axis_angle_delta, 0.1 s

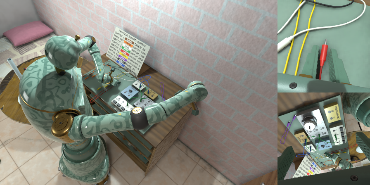R 594 -182 1178, -18 34 -92, -89 -46 0, 110. L 386 362 834, 60 38 -70, 53 -85 0, 19. Base. Camera 207 -653 1948, 22 60 -77, 96 -26 7

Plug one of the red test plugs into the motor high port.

right position: 0.0 0.0 0.0
left position: 0.0 0.0 0.0; gripper: 0.1
base: 0.0 0.0 0.0
